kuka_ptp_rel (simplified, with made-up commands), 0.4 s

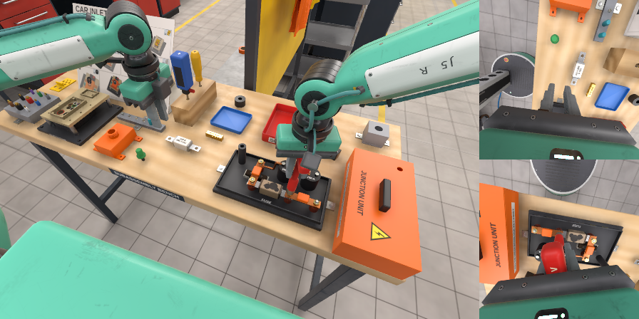R joints 129 8 -127 112 -58 52 64, 459 7 132, -1 0 -100, -28 96 0, 21. L joints 96 70 -88 119 96 -96 -44, 483 354 169, 0 0 -100, 100 -6 0, 18. Torso joints 660. Base. Camera 128 27 546, 60 21 -77, 32 -95 0

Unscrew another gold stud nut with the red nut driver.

R: PTP_REL {A1 6.98, A2 -5.99, A3 -7.61, A4 0.21, A5 11.63, A6 -7.76, A7 42.44}
R: GRIP(0.0)
